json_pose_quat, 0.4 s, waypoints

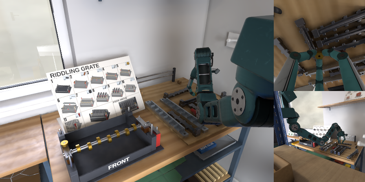R 599 -145 85, 1 -1 -100, -85 53 -1, 19, tips 0 -17 151, 16 9 151, -16 9 152. Base. Camera -205 324 562, 87 -15 -46, -18 -98 -1
{"arm": {"position": [0.599, -0.145, 0.085], "rotation": [0.003, -0.487, 0.874, -0.005], "gripper": 0.019, "thumb": [0.000, -0.017, 0.151], "index": [0.016, 0.009, 0.151], "middle": [-0.016, 0.009, 0.152]}, "base": [0.000, 0.000, 0.000]}

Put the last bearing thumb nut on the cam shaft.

{"arm": {"position": [0.550, -0.046, 0.070], "rotation": [-0.001, -0.519, 0.854, 0.000], "gripper": 0.004, "thumb": [0.000, -0.009, 0.147], "index": [0.005, 0.002, 0.146], "middle": [-0.004, 0.002, 0.145]}}
